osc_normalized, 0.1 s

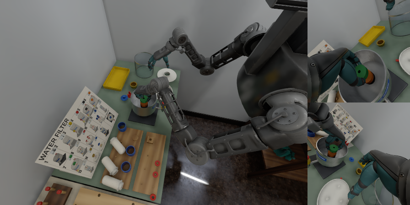R 508 -172 1033, 0 0 -100, 94 35 0, 96, tips 15 -12 123, 21 106 124, 4 106 125, -13 107 122. L 570 16 934, -1 1 -100, -96 28 1, 42, tips 15 -17 124, 24 -73 126, 6 -75 126, -10 -43 56. Base. Camera 434 517 1638, 8 -56 -82, -98 -19 3

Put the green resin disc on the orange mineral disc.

[0.000, 0.000, 0.000, 0.000, 0.000, 0.000, -1.00, 0.000, 0.000, 0.000, 0.000, 0.000, 0.000, 0.000, 0.000, 0.000, 0.000, 0.000, 0.000, 0.000, 0.001, -0.045, 0.000, 0.000, 0.000, 0.43, 0.000, 0.000, 0.000, 0.000, 0.000, 0.000, 0.000, 0.000, 0.000, 0.000, 0.000, 0.000, 0.000, 0.000, 0.000]
